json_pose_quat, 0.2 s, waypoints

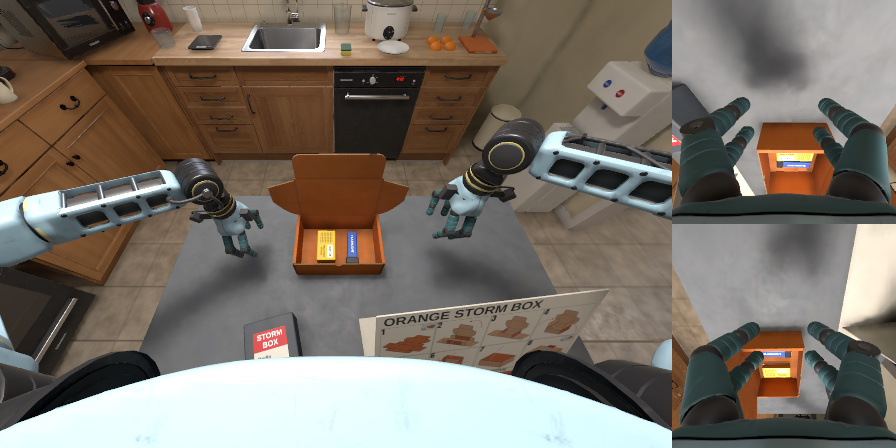R 414 -251 214, 1 11 -99, -100 0 -1, 49, tips 19 -33 130, 19 32 131, -19 32 131, -19 -32 131. L 415 231 132, -1 -11 -99, 100 0 -1, 71, tips 19 44 131, 19 -43 131, -19 -43 131, -19 43 131. Base. Head 0 57. Camera 124 0 662, 54 0 -84, 0 -100 0
{"right": {"position": [0.414, -0.251, 0.214], "rotation": [0.040, -0.705, 0.708, 0.036], "gripper": 0.049, "thumb": [0.019, -0.033, 0.130], "index": [0.019, 0.032, 0.131], "middle": [-0.019, 0.032, 0.131], "ring": [-0.019, -0.032, 0.131]}, "left": {"position": [0.415, 0.231, 0.132], "rotation": [0.037, 0.707, 0.705, -0.041], "gripper": 0.071, "thumb": [0.019, 0.044, 0.131], "index": [0.019, -0.043, 0.131], "middle": [-0.019, -0.043, 0.131], "ring": [-0.019, 0.043, 0.131]}, "base": [0.000, 0.000, 0.000], "head": [-0.001, 1.000]}

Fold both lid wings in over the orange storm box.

{"right": {"position": [0.419, -0.246, 0.218], "gripper": 0.048, "thumb": [0.019, -0.031, 0.130], "index": [0.019, 0.030, 0.131], "middle": [-0.019, 0.030, 0.131], "ring": [-0.019, -0.030, 0.131]}, "left": {"position": [0.421, 0.230, 0.139], "rotation": [0.058, 0.705, 0.704, -0.062], "gripper": 0.067, "thumb": [0.019, 0.039, 0.131], "index": [0.019, -0.039, 0.131], "middle": [-0.019, -0.039, 0.131], "ring": [-0.019, 0.039, 0.131]}}
